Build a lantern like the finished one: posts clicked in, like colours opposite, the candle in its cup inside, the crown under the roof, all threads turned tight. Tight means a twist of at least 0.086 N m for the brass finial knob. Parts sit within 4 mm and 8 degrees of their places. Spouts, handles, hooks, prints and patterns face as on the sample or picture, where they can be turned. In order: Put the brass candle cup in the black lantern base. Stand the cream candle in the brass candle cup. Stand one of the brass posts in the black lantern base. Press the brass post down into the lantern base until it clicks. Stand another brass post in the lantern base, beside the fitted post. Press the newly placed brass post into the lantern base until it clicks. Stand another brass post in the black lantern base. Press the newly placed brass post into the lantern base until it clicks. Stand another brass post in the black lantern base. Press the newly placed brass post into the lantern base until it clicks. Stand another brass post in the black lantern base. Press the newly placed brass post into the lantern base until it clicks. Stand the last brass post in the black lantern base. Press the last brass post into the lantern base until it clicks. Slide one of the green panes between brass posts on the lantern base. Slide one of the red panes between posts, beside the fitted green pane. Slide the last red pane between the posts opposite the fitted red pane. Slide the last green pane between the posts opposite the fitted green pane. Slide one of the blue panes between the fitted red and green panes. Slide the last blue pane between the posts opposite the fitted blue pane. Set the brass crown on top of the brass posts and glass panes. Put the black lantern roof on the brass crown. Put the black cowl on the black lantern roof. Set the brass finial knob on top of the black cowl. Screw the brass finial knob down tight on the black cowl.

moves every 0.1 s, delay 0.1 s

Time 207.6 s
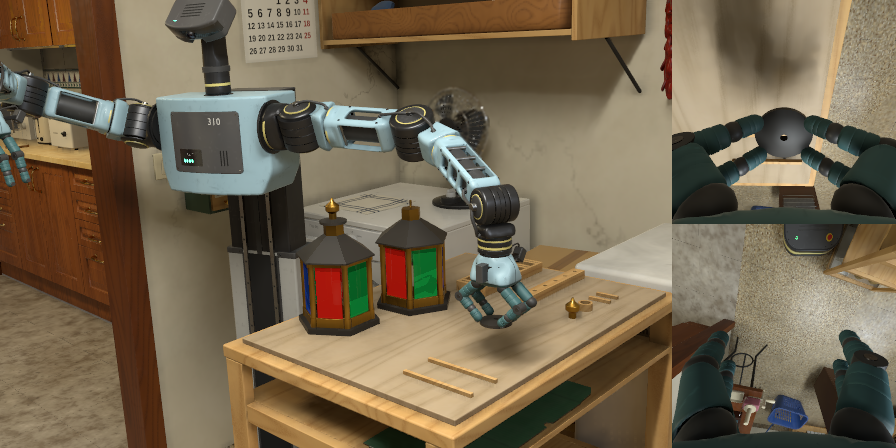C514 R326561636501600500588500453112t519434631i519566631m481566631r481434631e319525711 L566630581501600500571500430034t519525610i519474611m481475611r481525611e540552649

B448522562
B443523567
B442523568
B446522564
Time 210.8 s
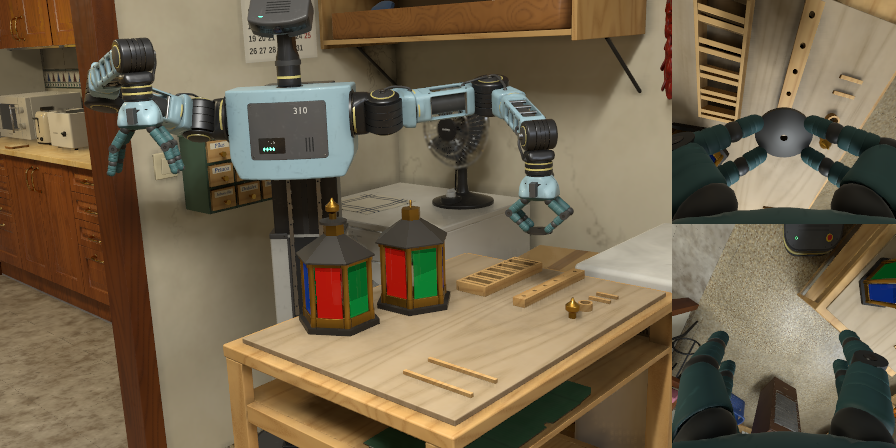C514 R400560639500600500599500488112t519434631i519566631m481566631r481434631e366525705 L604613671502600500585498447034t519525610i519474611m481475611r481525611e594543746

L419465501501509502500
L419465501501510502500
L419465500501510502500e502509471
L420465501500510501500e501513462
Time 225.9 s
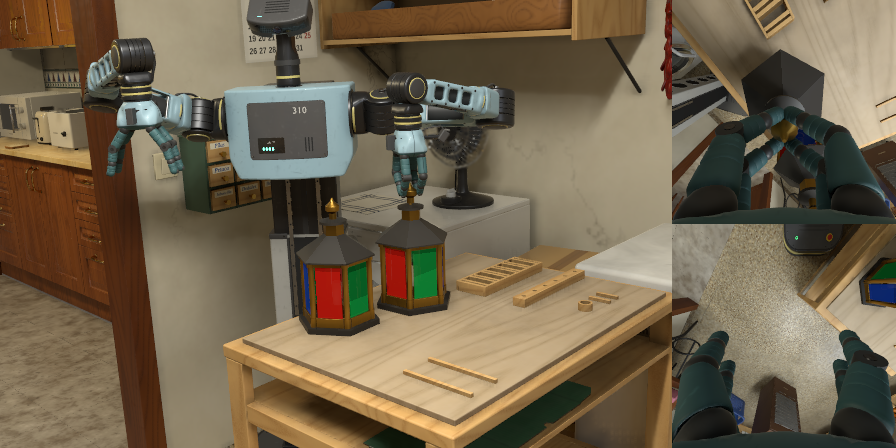C514 R400560639500600500599500488112t519434631i519566631m481566631r481434631e366525705 L535585669500600500510500401000t520507629i519493630m481493630r481507630e592549718

Re501500500 L501502502500579500500e500497501
L501502502500579500500
L501502502500579500500
L501502502500578500500
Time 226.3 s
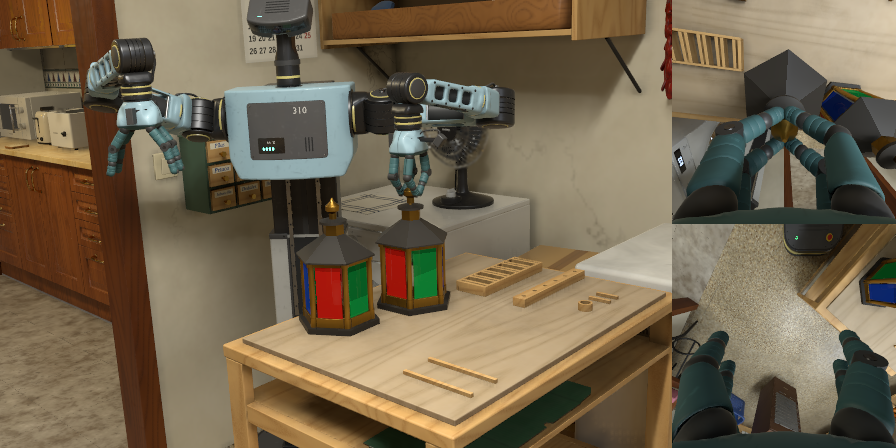C514 R400560639500600500599500488112t519434631i519566631m481566631r481434631e366525705 L535585669500600500421500439000t520507629i519493630m481493629r481507630e592548718

L501502502500578500500
L501502502500578500500
L501502502500579500500
L500502502500579500500
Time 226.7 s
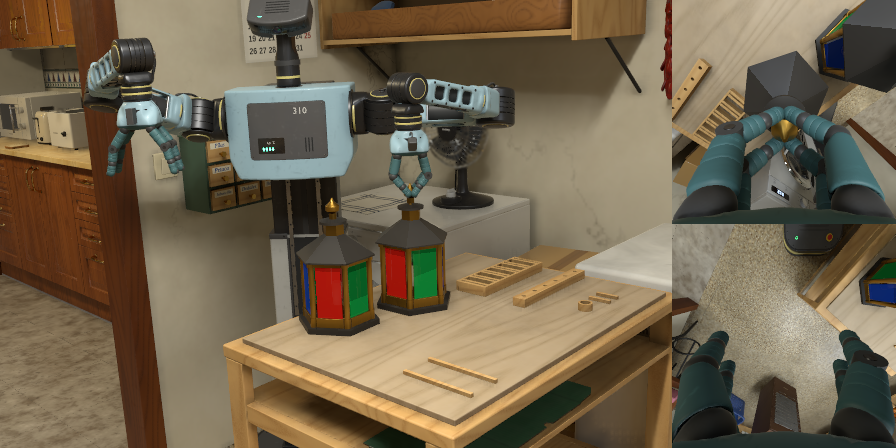C514 R400560639500600500599500488112t519434631i519566631m481566631r481434631e366524705 L535586669500600500401500512000t520507629i519493630m481493629r481507630e592548718

L501502502500579500500
L501502502500579499500
L501502502500578499500
L501502502500578500500
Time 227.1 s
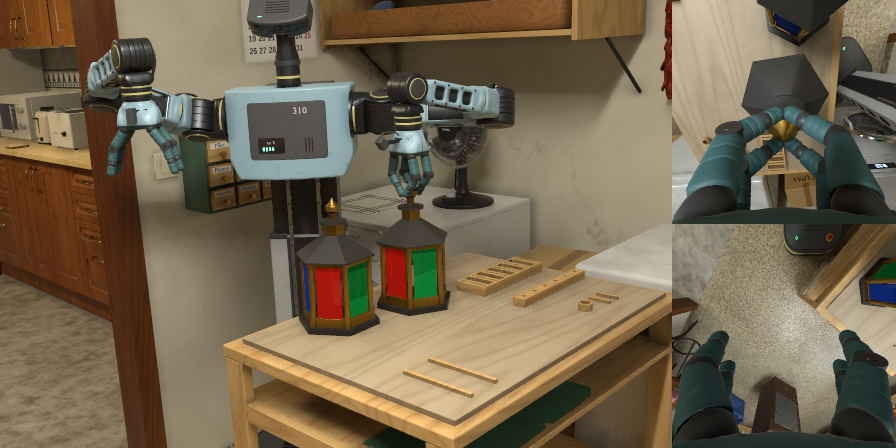C514 R400560639500600500599500488112t519434631i519566631m481566631r481434631e366524705 L535586669500600500448500585000t520507629i519493630m481493629r481507630e592549718

L501502502500578500500
L501502502500575500500
L501502502500568499500
L501502502501548499500
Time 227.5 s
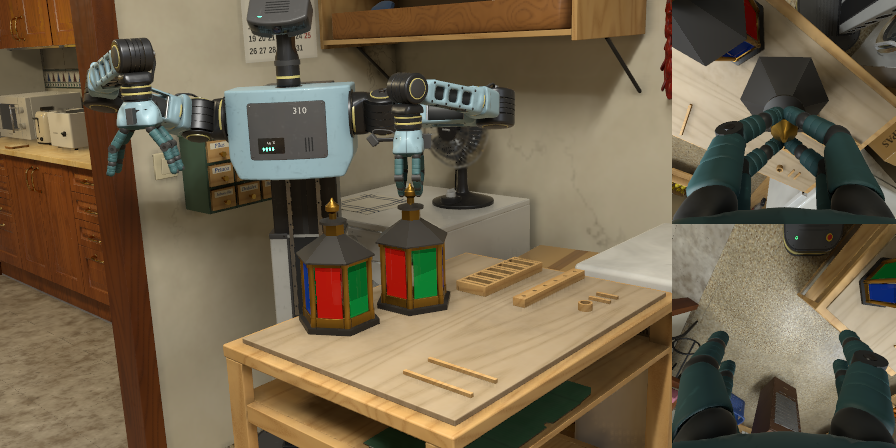C514 R400560639500600500599500488112t519434631i519566631m481566631r481434631e366524705 L535586669500600499542501591000t520506629i519493630m481493629r481507630e592549718

hold
hold
L501502502500503500500
hold
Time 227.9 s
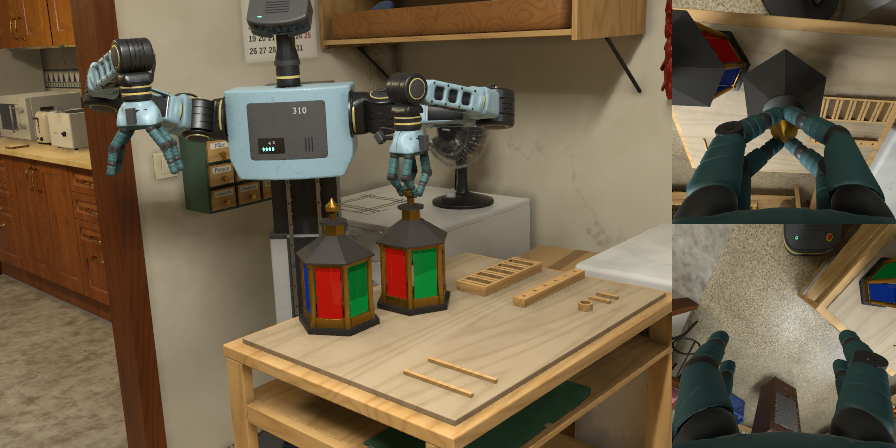C514 R400560639500600500599500488112t519434631i519566631m481566631r481434631e366524705 L535586669500600500568500573000t520506629i519493630m481493629r481507630e592549718

hold
hold
L501502502500499500500t499496498i500511495m500509496r500489495
L501501502500497500500t499502500i500502498m500501499r500497498
L501501502500492500500t499509501i500492500m500492501r500508500
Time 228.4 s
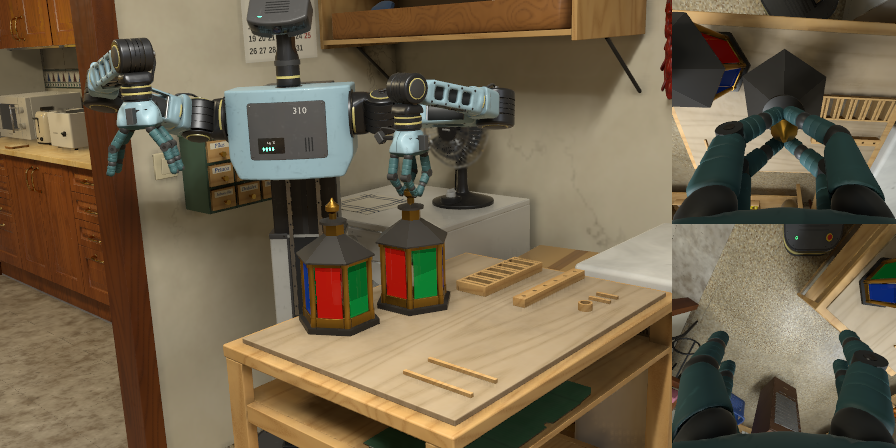C514 R400560639500600500599500488112t519434631i519566631m481566631r481434631e366524705 L535586669500600500569500573000t519507629i519493630m481493630r481507630e592549718

L501501501500485500500t499511502i500489501m500489501r500511501
L500501501500470500500t499512502i500488502m500488502r500512501
L500500501500455500500t500506501i500490501m500490501r500509501
L500499501500440500500t500502500i500496500m500497500r500503500
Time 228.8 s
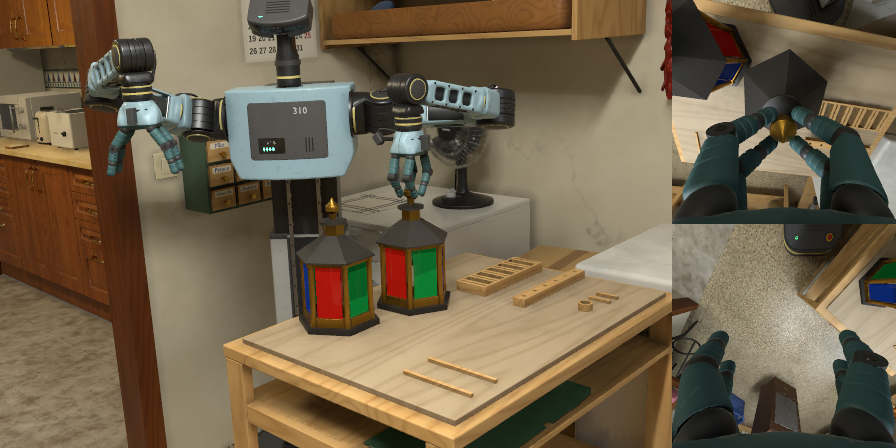C514 R400560639500600500599500488112t519434631i519566631m481566631r481434631e366525705 L536586669500600500551500586020t518518631i519482631m481482631r481518631e592549718

L500499501500430500500i500500501
L499500502500425500500t500499500i500502500m500502500r500499500
L499500502500423500500
Re501501499 L499500501500423500500e500497500
